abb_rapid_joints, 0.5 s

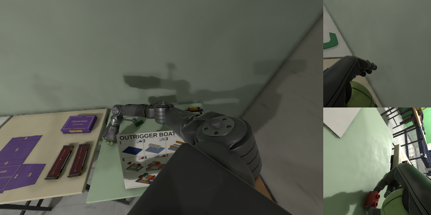R joints 53 24 -65 48 104 -68 -126, 540 -123 20, 31 21 -93, -56 83 0, 16, tips 15 23 124, 15 65 125, 7 43 72, -10 40 64, -21 39 58. L joints 60 27 -10 109 47 -86 87, 575 164 556, 41 -84 -37, -89 -45 4, 96, tips 15 12 123, 21 -106 124, 4 -106 125, -13 -107 122, -28 -104 102. Torso joints 459. Base. Head -50 46. Camera 76 -61 689, 45 -53 -72, -76 -64 0
T_ROB_R: MoveAbsJ [52.5,23.7,-65.3,48.3,103.9,-67.9,-125.5], vmax, fine, tool0;
T_ROB_R: g_MoveTo 15.9;
T_ROB_R: Set_thumb [15.2,23.3,124.3];
T_ROB_R: Set_index [15.3,64.9,125.4];
T_ROB_R: Set_middle [6.8,43.4,71.8];
T_ROB_R: Set_ring [-9.8,40.3,63.7];
T_ROB_R: Set_little [-21.1,38.9,58.0];
T_ROB_L: MoveAbsJ [60.3,27.3,-9.8,108.6,47.2,-85.9,86.6], vmax, fine, tool0;
T_ROB_L: g_MoveTo 96.0;
T_ROB_L: Set_thumb [15.0,12.0,123.1];
T_ROB_L: Set_index [21.1,-105.7,124.2];
T_ROB_L: Set_middle [4.0,-106.2,125.3];
T_ROB_L: Set_ring [-12.6,-106.9,121.5];
T_ROB_L: Set_little [-28.2,-104.4,102.2];
Set_torso [459.3];
Set_base [0.0,0.0,0.0];
Set_head [-49.8,45.9];

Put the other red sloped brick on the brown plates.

T_ROB_R: MoveAbsJ [53.7,26.6,-64.8,55.0,103.2,-69.0,-120.3], vmax, fine, tool0;
T_ROB_R: g_MoveTo 0.5;
T_ROB_R: Set_thumb [16.2,40.3,120.3];
T_ROB_R: Set_index [17.3,48.9,120.4];
T_ROB_R: Set_middle [6.9,43.5,66.3];
T_ROB_R: Set_ring [-9.7,40.3,58.2];
T_ROB_R: Set_little [-20.6,39.7,53.4];
Set_base [0.0,-0.1,0.0];
